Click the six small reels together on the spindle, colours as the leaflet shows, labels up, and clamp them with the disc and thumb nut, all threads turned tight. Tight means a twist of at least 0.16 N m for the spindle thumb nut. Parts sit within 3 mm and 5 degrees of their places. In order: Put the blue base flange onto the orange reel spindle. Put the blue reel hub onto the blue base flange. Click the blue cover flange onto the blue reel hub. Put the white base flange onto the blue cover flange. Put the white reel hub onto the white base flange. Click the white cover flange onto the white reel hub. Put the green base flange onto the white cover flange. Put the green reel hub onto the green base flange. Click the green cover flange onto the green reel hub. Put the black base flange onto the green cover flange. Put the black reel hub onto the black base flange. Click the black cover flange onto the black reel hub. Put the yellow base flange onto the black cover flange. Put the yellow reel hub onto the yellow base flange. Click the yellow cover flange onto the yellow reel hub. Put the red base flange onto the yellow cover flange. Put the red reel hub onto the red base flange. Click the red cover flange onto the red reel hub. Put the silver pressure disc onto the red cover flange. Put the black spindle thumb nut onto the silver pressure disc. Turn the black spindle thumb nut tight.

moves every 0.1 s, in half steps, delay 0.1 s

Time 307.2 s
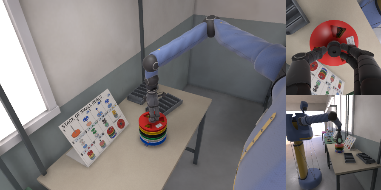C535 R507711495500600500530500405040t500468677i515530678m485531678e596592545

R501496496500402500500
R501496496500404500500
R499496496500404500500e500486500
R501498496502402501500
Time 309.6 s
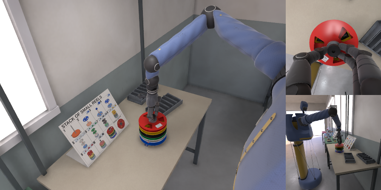C535 R507711494500600500538500593029t500473676i515525678m485524677e592578542

R499496498500602500500t500512496i500490497
R500496500500602500500t500513496i500489497m500491497e508522507
R500496500500600500500
R500496500500600500500
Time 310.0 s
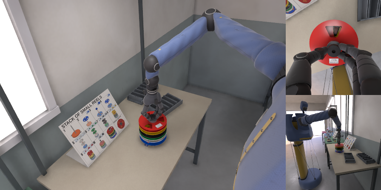C535 R507711494499600500590500543028t500473676i515525678m485523677e593582543

R500496500501600498500e507520506
R500496500501600498500
R500496500500600500500
R502496501500600500500e509518505
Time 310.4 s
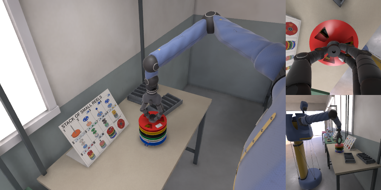C535 R507711494500600500598500480028t500474676i515525678m485524677e594586544

R502496501500602500500
R502496501501602498500
R502496501500600500500e509520505
R502496499500600500500
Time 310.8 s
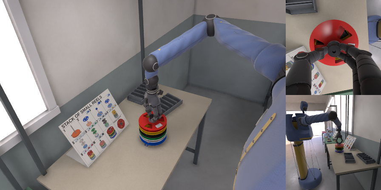C535 R507711494500600500551500414028t500474676i515525678m485524677e595590545

R504496499500600500500t500511496i500487496m500490497e506514502
R504496499501600498500
R502496499501600498500
R502496499500600500500e509516505
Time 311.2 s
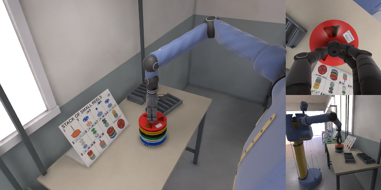C535 R507711495500600500481500402028t500475676i515525678m485524678e596593545

R503496497500592500500e502488501
R503496497500578500500e492454493
R501496496500570500500e492460493
R501496496500566500500e499478498
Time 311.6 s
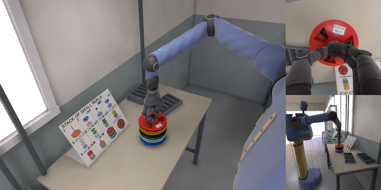C535 R508711494500600500426500432028t500474676i515525678m485524678e596591545

R502496499500550500500e499486498
R502496499500524500500
hold
hold
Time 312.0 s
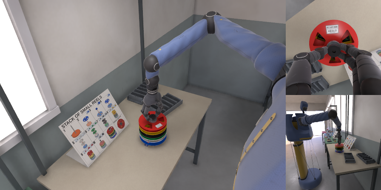C535 R508711494500600500411500455028t500474676i515525678m485524678e595586544

Rt500508497i500492497m500493498
Rt500502499i500497499m500498499
Rt500499500i500501500m500501500
Rt500498500i500502500m500502500
Rt500497500i500503500m500503500
Rt500496500i500504500m500505500
Rt500495500i500507500m500506500
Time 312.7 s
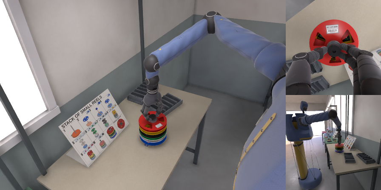C535 R508711495500600500410500456035t500470676i515529678m485527678e595586545

Rt500496500m500505500
Ri500503499
Rm500502500
R501492496t500497500i500501500m500503500
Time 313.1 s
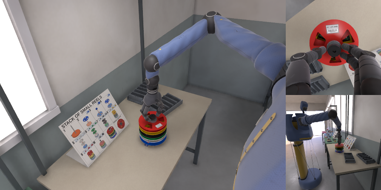C535 R508711495500600500410500456045t500466676i515534678m485532678e595586545

R501476496
R502454499e507472498
R505432506501500502500e514438494
R514424517503500505500e537434501
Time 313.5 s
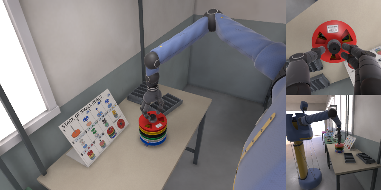C535 R508705495500600500410500456049t500463676i515535678m485535678e596583544

R531438543507500511500e575458514
R548460569512500516500e609490526
R558474586513500520500e637510531
R562480592513500525500e653522527
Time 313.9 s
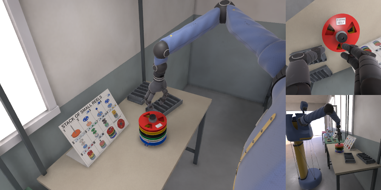C535 R514694504492600505410495456049t500463676i515535678m485535678e611574547

R559482589516502524500e649524519
R552482578515502521500
R537484557512500516500
R526490537507500511500e580536503
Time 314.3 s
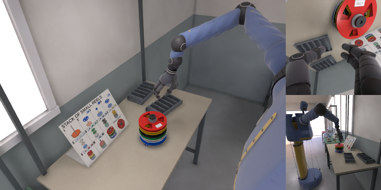C535 R526690525474595515412483455049t500463676i515535678m485535678e641578551

R513494519505500506500
hold
hold
hold
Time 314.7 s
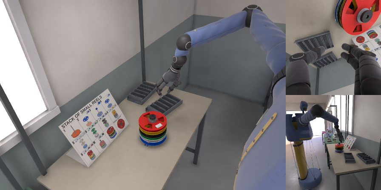C535 R529690529471594517413481454049t500463676i515535678m485535678e651582551

hold
hold
hold
hold
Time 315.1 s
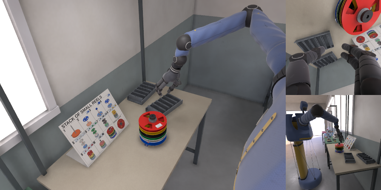C535 R529690529471594517413482455049t500463676i515535678m485535678e651582551

hold
hold
hold
hold
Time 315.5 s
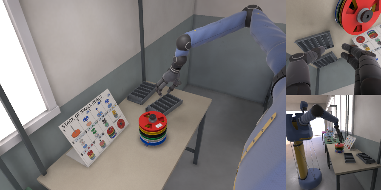C535 R529690529471594517413482454049t500463676i515535678m485535678e651582551

done
